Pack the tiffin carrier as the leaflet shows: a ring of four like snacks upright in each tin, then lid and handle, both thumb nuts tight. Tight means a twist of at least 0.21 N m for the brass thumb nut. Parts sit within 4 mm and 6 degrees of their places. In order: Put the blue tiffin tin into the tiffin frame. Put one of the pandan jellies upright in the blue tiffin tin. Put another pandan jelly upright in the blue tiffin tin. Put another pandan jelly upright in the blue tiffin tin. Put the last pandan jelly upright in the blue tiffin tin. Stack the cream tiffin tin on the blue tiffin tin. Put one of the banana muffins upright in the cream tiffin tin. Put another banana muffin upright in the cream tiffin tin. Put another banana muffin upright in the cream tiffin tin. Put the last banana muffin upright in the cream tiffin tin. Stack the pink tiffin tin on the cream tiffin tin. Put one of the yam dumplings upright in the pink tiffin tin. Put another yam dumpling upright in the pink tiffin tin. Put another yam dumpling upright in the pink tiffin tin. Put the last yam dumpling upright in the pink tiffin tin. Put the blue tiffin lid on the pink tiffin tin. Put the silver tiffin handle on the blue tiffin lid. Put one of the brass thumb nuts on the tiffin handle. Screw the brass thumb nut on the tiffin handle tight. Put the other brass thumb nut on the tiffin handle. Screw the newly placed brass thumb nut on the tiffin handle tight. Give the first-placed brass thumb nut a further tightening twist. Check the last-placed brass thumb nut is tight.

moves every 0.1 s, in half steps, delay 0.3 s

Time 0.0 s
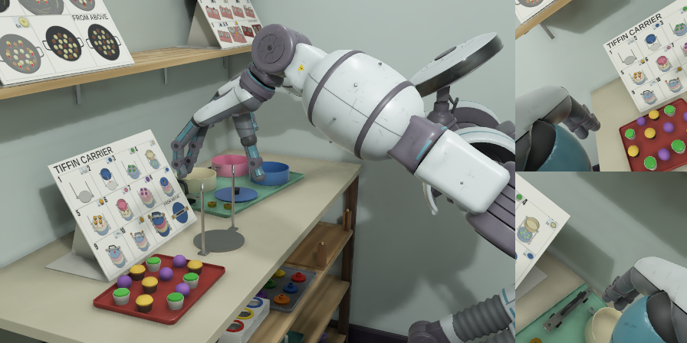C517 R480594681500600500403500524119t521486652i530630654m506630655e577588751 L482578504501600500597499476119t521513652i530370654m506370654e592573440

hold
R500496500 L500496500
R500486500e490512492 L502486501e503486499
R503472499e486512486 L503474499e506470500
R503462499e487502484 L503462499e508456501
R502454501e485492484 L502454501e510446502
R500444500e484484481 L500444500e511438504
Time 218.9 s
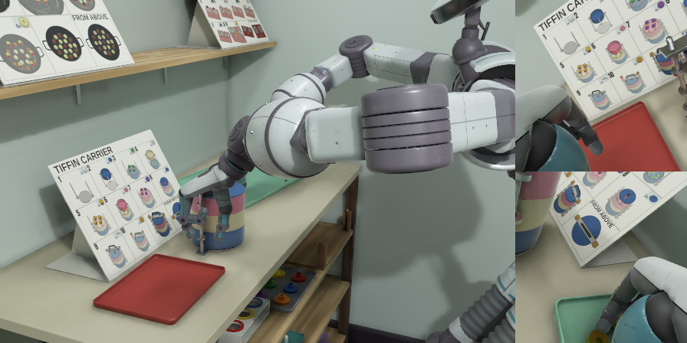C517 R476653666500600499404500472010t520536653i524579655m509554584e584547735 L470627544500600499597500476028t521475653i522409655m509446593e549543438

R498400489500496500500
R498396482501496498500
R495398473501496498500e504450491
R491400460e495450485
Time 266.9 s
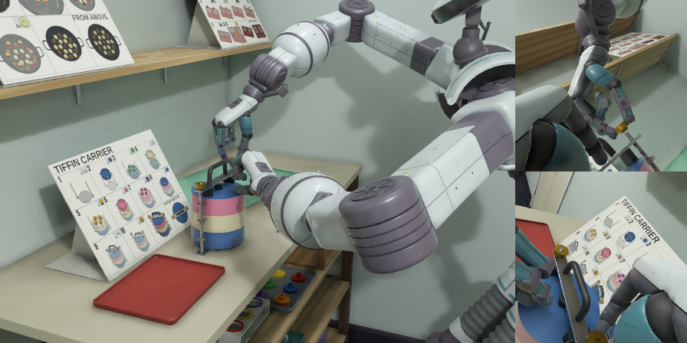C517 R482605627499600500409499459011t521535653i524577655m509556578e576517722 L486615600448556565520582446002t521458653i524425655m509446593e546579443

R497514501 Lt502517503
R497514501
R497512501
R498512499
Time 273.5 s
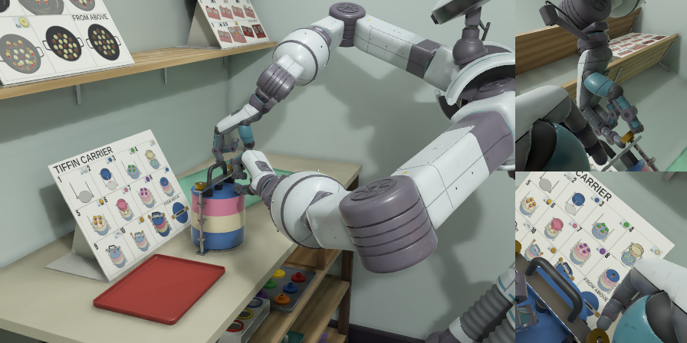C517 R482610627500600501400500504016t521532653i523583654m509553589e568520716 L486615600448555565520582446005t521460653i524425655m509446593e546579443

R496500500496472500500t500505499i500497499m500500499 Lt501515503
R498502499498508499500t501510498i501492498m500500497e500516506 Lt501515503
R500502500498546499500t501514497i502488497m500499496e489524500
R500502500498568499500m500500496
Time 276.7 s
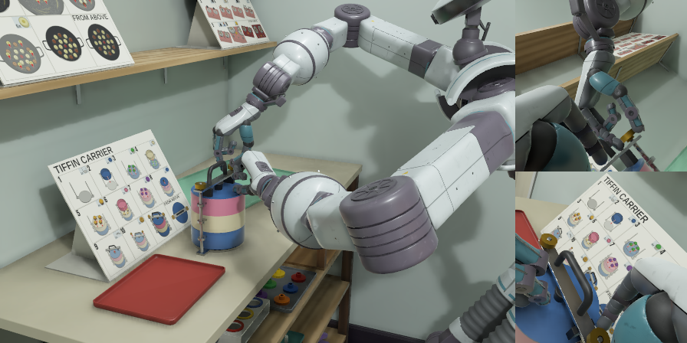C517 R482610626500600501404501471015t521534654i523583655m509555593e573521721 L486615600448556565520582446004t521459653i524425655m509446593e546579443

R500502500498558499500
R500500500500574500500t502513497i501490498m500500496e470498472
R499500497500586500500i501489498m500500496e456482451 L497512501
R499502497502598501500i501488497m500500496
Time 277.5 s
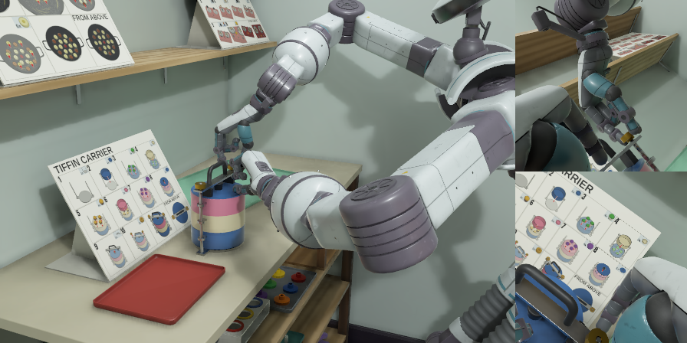C517 R482610627500600498407501536010t520537653i523580654m509554585e567518714 L486615600448556565520582446004t521459653i524425655m509446593e546579443

R497500497503578497500t501504499i500497499m500500501e452506428
R496500499503538499500t500499500i500499500
R496500500503476499500i500499500 Lt501516503
R495502502503420499500t501499500i500501500m500500501e538490553
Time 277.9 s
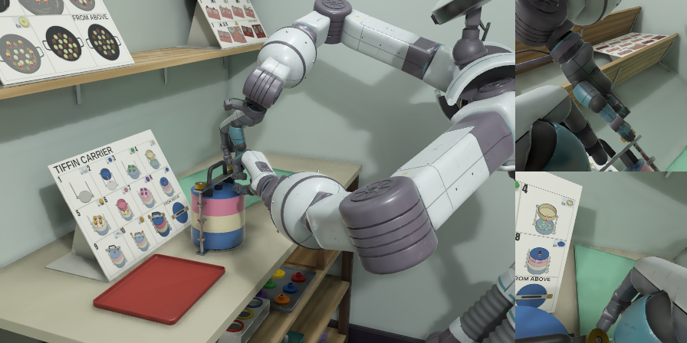C517 R483610626499600498451501587010t520537653i523580654m509554581e553516696 L486615600448555565520582446004t521459653i524425655m509446593e546579443

R497502503500392500500t501499500m500500501
R500500504499386502500t501497500i500503500e571502595
R498500506497388501500t500496500 Lt501516502
R497500503497394501500t501499500m500500504e573516590
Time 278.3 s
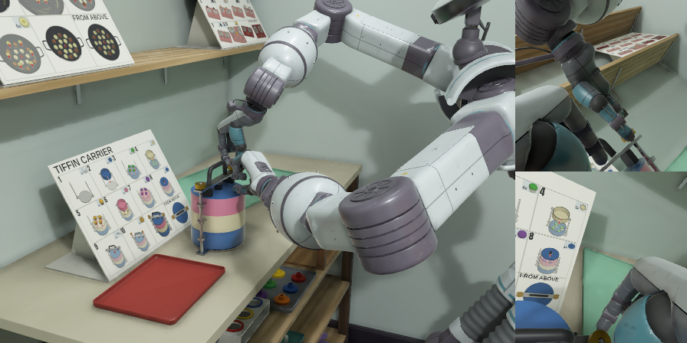C517 R482610626500600500434500575013t520535653i523581654m509554583e554516696 L486615600448555565520582446003t521459653i524425655m509446593e546579443

R497504503497406501500i500497500m499500509
R496500500497420501500e546506547
R496502500496428500500e536496531
R496500500496440500500t501504500i500499500
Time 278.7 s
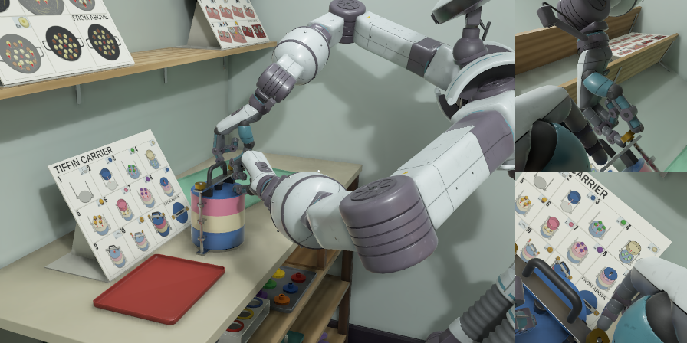C517 R482610627500600501400500507017t520532653i523584654m509554586e567517714 L486615600448556565520582446004t521459653i524425655m509446593e546579443

R497500503496464500500t501509499i501495499m500500498
R497502503496496499500t501513497i501490497m500500496
R497502501498534499500t501513497i502488497e492524503
R498502499500564500500t501513497i502487497m500500496
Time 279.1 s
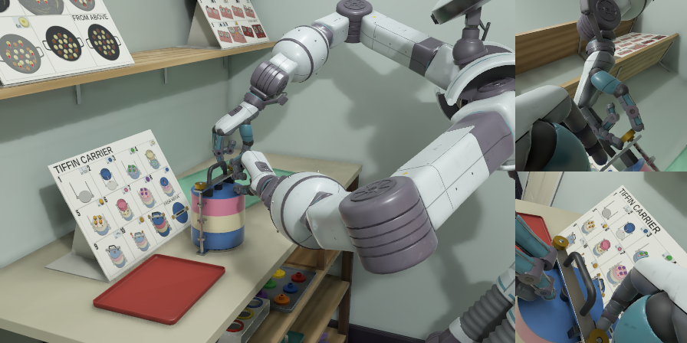C517 R482610626500600501407500464014t521533653i523581655m508554592e574517721 L486615600448556565520582446003t521459653i524425655m509446593e546579443

R500500500500580500500m500500496
R501500498500590500500m500500496e454484451
R499502497502598501500t502512497i501489497m500500496
R499502497503606499500t502510497i501490497m500500496e429478411
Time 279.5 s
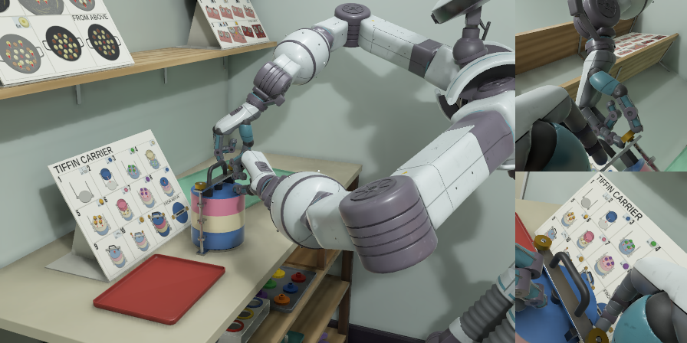C517 R482610627500600499401500489010t521536653i524579654m508554587e573521721 L486615600448556565520582446004t521459653i524425655m509446593e546579443

R499500497503610499500t503509498i501492498m500500496
R498500495505612498500t503509498i501493498m500500496e426492397
R498500495505602498500t502507499i500495499m500500498
R498500495505570498500t501502500i500499500m500500501
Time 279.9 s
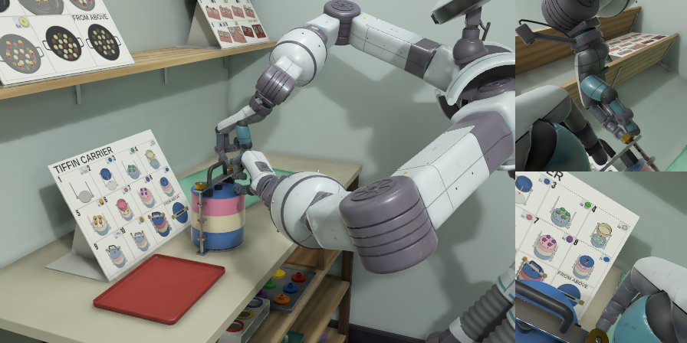C517 R483610627500600497418501557011t520536653i524579654m508554582e562519710 L486615600448555565520582446004t521459653i524425655m509446593e546579443

R497500497503538499500t501500500i500499500e477502464 Lt501515503
Rt501499500i501500500m500500502
R498502499503504499500t501499500
Rt501499500i500500499m500500501
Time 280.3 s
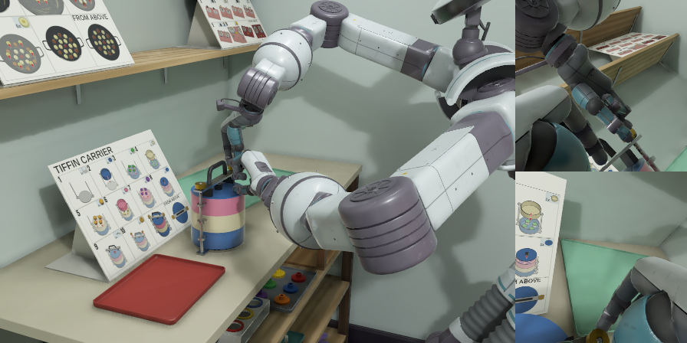C517 R483610626499600499465501594012t519536653i523581655m508554580e551519694 L486615600448555565520582446003t521459653i524425655m509446593e546579443

Rt500497499i499503499
hold
R497500501t500497500i499503500
Ri500501500m500500503
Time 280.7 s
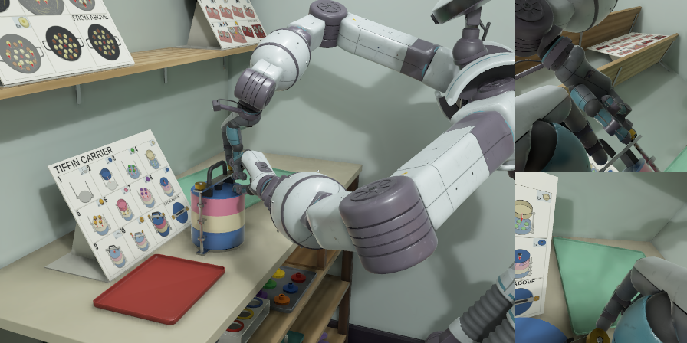C517 R483610626499600500469500595014t520534653i524582655m508554582e549519691 L486615600448556565520582446004t521459653i524425655m509446593e546579443

R497502501t501499501m500500507
R497504501500490500500i500501500m500500504
R497504501500448500500t501500500m500500503e526490538
R497502503500408500500m500500503
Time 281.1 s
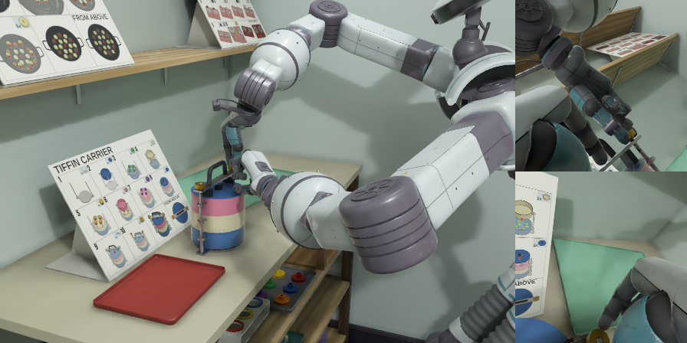C517 R483609626499600500469500595019t520531653i523585654m508554583e549519691 L486615600448556565520582446003t521459653i524425655m509446593e546579443

R498498506498388499500i500500501e567496594 Lt500516502
R498500506497386501500m500500503
R499500504497390501500m500500503e575512595 Lt500516502
R497502501497396501500t501501500i500498500
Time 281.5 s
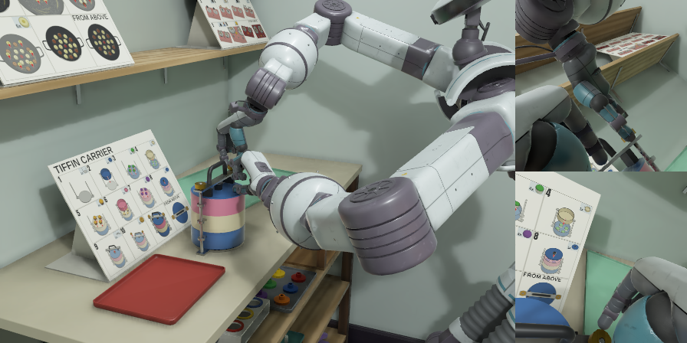C517 R482610626500600500431500573019t521531653i523586654m508554589e554518698 L486615600449555565520582446003t521458653i524425655m509446593e546579443

R496498500497408501500t500504500i500495500m500501502e560516568
R497502501496420500500i500494500e546500543 Lt501515502
R496500500496428500500t500504500
R496500500496446500500t501500500i500497499
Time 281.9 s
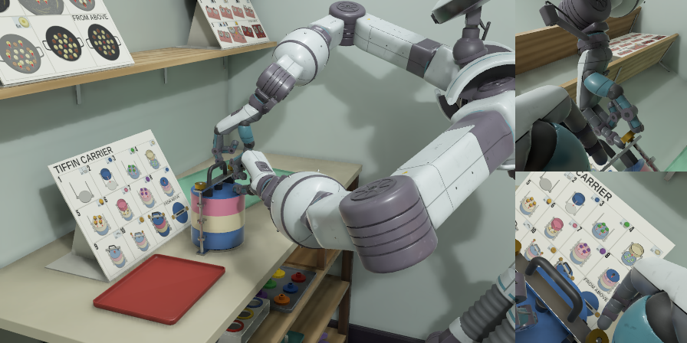C517 R482610627501600501401500512019t521531653i523586655m509554592e568519716 L486615600448556565520582446004t520459653i524425655m509446593e546579443

R496502500496472500500t501505499i501493498m500500498e512506513
R497502501498508499500t501511498i502488497m500499496e500518506 Lt502516503
R500502500498544499500t501509498i502490498e489526500
R501502498498568499500t501509498m500500496
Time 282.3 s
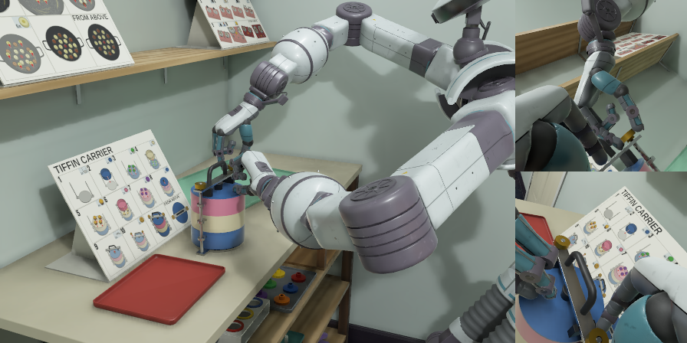C517 R482610627500600501408500460014t521534653i523581655m509555593e574520722 L486615600448556565520582446003t521459652i524425655m509446593e546579443

R501500498500582500500t502509498i501490497m500500496
R500500496502594501500t502510498i501488497m500500496e445482441
R500500496502602501500t503509498i501490497m500500496e435478424
R500500496503608499500t503508498i501491498m500500496e428476409 Lt502515503
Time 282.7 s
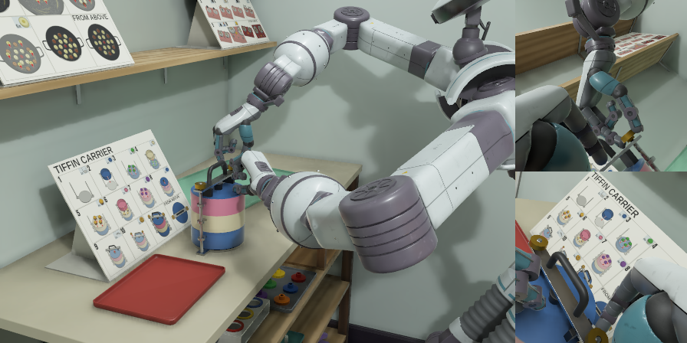C517 R482610627500600499400500492010t520536653i524579655m509554588e573523722 L486615600448556565520582446004t521459653i524425655m509446593e546579443

R500500496503610499500t504507498i501493498m500500496
R498500495504612500500t504506499m500500496e427496400
R498500495505596498500t502504499i501496499m500500499 L499514502
R496500494505560498500t500501500i500499500m500500502
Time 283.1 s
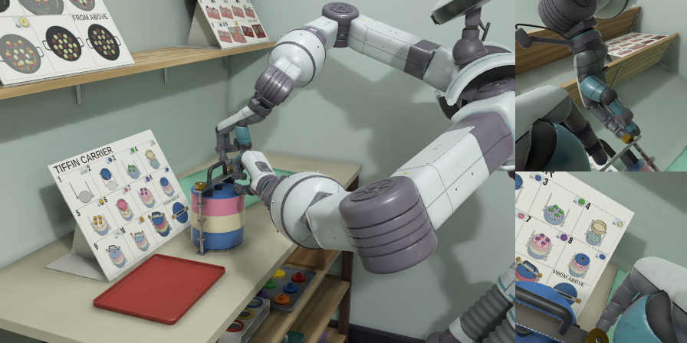C517 R483610627500600498421501562011t520536653i523579655m509554583e561520709 L486615600448555565520582446004t521459653i524425655m509446593e546579443

R495500496503508499500t500501500i500501500
R496500500502446501500t501499500e526488533
R497502503500404500500t501499500
R499500504500386500500t500498500i500500499e570494593
